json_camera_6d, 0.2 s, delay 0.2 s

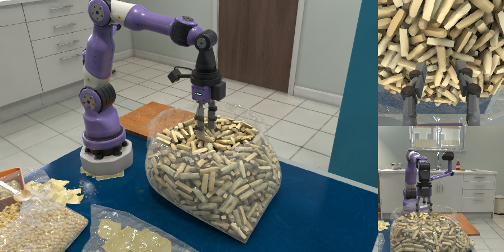R 41 4 819, 3 88 47, 55 -40 73, 40. Camera 559, -3 -88 -47
{"arm": {"position": [0.041, 0.004, 0.819], "rotation": [-0.834, -0.237, 0.498, 0.551, -0.402, 0.731], "gripper": 0.040}}

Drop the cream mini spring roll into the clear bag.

{"arm": {"position": [0.039, -0.016, 0.809], "rotation": [-0.834, -0.237, 0.498, 0.550, -0.402, 0.732], "gripper": 0.080}}
